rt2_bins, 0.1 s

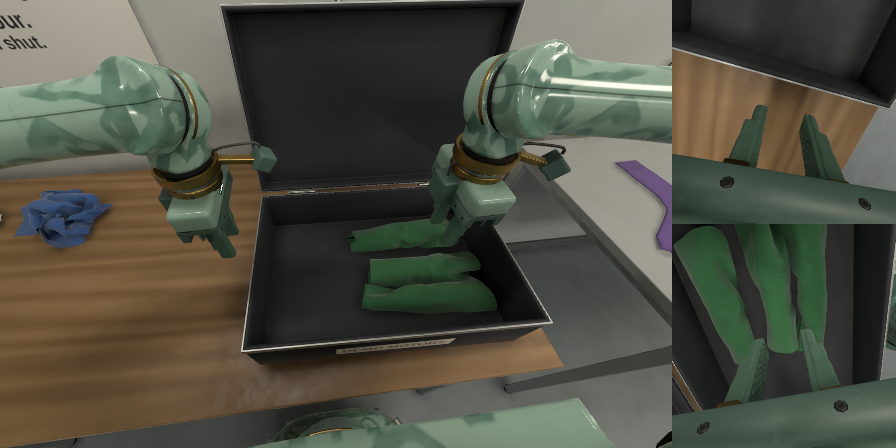R 387 -210 194, 0 1 -100, -100 -2 0, 32. L 408 130 188, -1 0 -100, -100 -2 1, 33. Base. Head -7 52. Camera 161 -10 517, 62 -7 -78, -12 -99 0

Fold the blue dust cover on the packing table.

0 128 128 128 128 128 128 180 128 128 128 128 128 128 179 129 145 128 128 128
